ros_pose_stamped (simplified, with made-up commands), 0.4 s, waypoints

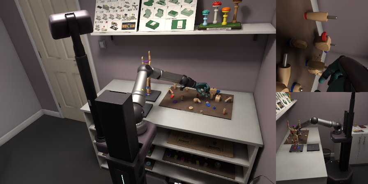R 655 -351 75, -34 -72 -60, 91 -42 0, 7, tips 15 31 124, 15 62 125, 6 44 74, -10 40 66, -22 39 59. Base. Camera -644 -398 859, 77 39 -50, 39 -91 -10
pose: {position: {x: 0.6549, y: -0.3511, z: 0.0752}, orientation: {x: 0.755, y: 0.482, z: -0.376, w: 0.238}}
gripper: {position: 0.0073}
thumb: {thumb_x: 0.0150, thumb_y: 0.0308, thumb_z: 0.1241}
index: {index_x: 0.0153, index_y: 0.0624, index_z: 0.1252}
middle: {middle_x: 0.0065, middle_y: 0.0437, middle_z: 0.0741}
ring: {ring_x: -0.0098, ring_y: 0.0399, ring_z: 0.0659}
little: {little_x: -0.0216, little_y: 0.0392, little_z: 0.0594}
base: {forward: 0.0000, left: 0.0000, turn_left: 0.000}

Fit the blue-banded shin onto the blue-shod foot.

pose: {position: {x: 0.6601, y: -0.3297, z: 0.0838}, orientation: {x: 0.786, y: 0.444, z: -0.376, w: 0.210}}
gripper: {position: 0.0077}
index: {index_x: 0.0156, index_y: 0.0624, index_z: 0.1254}
middle: {middle_x: 0.0064, middle_y: 0.0437, middle_z: 0.0737}
ring: {ring_x: -0.0099, ring_y: 0.0400, ring_z: 0.0656}
little: {little_x: -0.0214, little_y: 0.0393, little_z: 0.0594}
base: {forward: -0.0001, left: 0.0001, turn_left: 0.000}
